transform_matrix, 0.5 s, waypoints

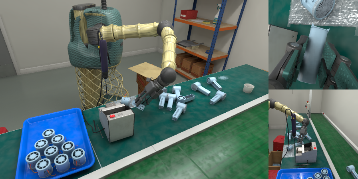R 539 -638 78, -59 -16 -79, 65 48 -58, 28. Camera 721 -1447 672, -22 82 -52, 96 28 2
matrix: -0.475 0.651 -0.592 0.539 0.860 0.485 -0.157 -0.638 0.185 -0.584 -0.790 0.078; gripper: 0.028

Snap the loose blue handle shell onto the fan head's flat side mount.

matrix: -0.221 0.715 -0.663 0.538 0.973 0.118 -0.197 -0.639 -0.063 -0.689 -0.722 0.083; gripper: 0.015
